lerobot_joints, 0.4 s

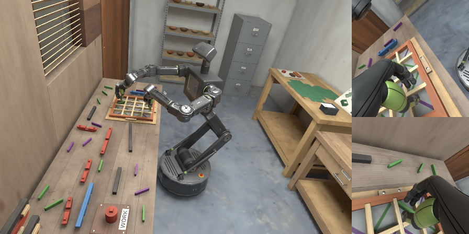R joints 86 14 -80 64 47 -108 103, 618 -169 95, -1 1 -100, 45 -89 -1, 17, tips 15 31 124, 23 62 126, 6 63 126, -10 40 66, -22 39 59. L joints 83 29 -78 92 112 -73 -49, 428 4 97, 0 0 -100, 33 94 0, 21, tips 15 -29 125, 23 -65 125, 6 -65 126, -10 -41 66, -21 -39 60. Torso joints 373. Base. Camera 924 1369 984, -39 -74 -54, -91 38 14
{"right_j1.pos": 85.9, "right_j2.pos": 14.5, "right_j3.pos": -79.9, "right_j4.pos": 63.5, "right_j5.pos": 46.7, "right_j6.pos": -108.5, "right_j7.pos": 103.4, "right_grip.pos": 17, "right_thumb_x.pos": 15.2, "right_thumb_y.pos": 30.8, "right_thumb_z.pos": 124.4, "right_index_x.pos": 23.5, "right_index_y.pos": 62.1, "right_index_z.pos": 125.7, "right_middle_x.pos": 5.8, "right_middle_y.pos": 62.6, "right_middle_z.pos": 125.8, "right_ring_x.pos": -9.8, "right_ring_y.pos": 40.3, "right_ring_z.pos": 65.6, "right_little_x.pos": -21.5, "right_little_y.pos": 39.3, "right_little_z.pos": 59.3, "left_j1.pos": 82.9, "left_j2.pos": 28.6, "left_j3.pos": -78.1, "left_j4.pos": 92.2, "left_j5.pos": 111.5, "left_j6.pos": -73.0, "left_j7.pos": -48.8, "left_grip.pos": 22, "left_thumb_x.pos": 15.5, "left_thumb_y.pos": -29.1, "left_thumb_z.pos": 124.8, "left_index_x.pos": 23.5, "left_index_y.pos": -64.8, "left_index_z.pos": 125.5, "left_middle_x.pos": 5.9, "left_middle_y.pos": -64.9, "left_middle_z.pos": 125.8, "left_ring_x.pos": -10.0, "left_ring_y.pos": -40.6, "left_ring_z.pos": 65.7, "left_little_x.pos": -21.1, "left_little_y.pos": -39.0, "left_little_z.pos": 59.7, "t1.pos": 372.9, "forward.pos": 0.0, "left.pos": 0.0, "turn_left.pos": 0.0}

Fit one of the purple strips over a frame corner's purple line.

{"right_j1.pos": 85.8, "right_j2.pos": 15.1, "right_j3.pos": -79.6, "right_j4.pos": 64.5, "right_j5.pos": 46.8, "right_j6.pos": -108.6, "right_j7.pos": 103.6, "right_grip.pos": 18, "right_thumb_x.pos": 15.0, "right_thumb_y.pos": 30.9, "right_thumb_z.pos": 124.4, "right_index_x.pos": 23.5, "right_index_y.pos": 62.7, "right_index_z.pos": 125.7, "right_middle_x.pos": 5.8, "right_middle_y.pos": 63.0, "right_middle_z.pos": 125.7, "right_ring_x.pos": -9.9, "right_ring_y.pos": 40.3, "right_ring_z.pos": 65.4, "right_little_x.pos": -21.4, "right_little_y.pos": 39.3, "right_little_z.pos": 59.4, "left_j1.pos": 83.0, "left_j2.pos": 28.5, "left_j3.pos": -78.2, "left_j4.pos": 92.5, "left_j5.pos": 111.4, "left_j6.pos": -72.8, "left_j7.pos": -48.3, "left_grip.pos": 21, "left_thumb_x.pos": 15.4, "left_thumb_y.pos": -29.0, "left_thumb_z.pos": 124.8, "left_index_x.pos": 23.5, "left_index_y.pos": -64.9, "left_index_z.pos": 125.5, "left_middle_x.pos": 5.9, "left_middle_y.pos": -65.0, "left_middle_z.pos": 125.8, "left_ring_x.pos": -9.9, "left_ring_y.pos": -40.8, "left_ring_z.pos": 65.3, "left_little_x.pos": -20.7, "left_little_y.pos": -39.0, "left_little_z.pos": 59.8, "t1.pos": 372.9, "forward.pos": 40.6, "left.pos": 92.1, "turn_left.pos": 4.6}
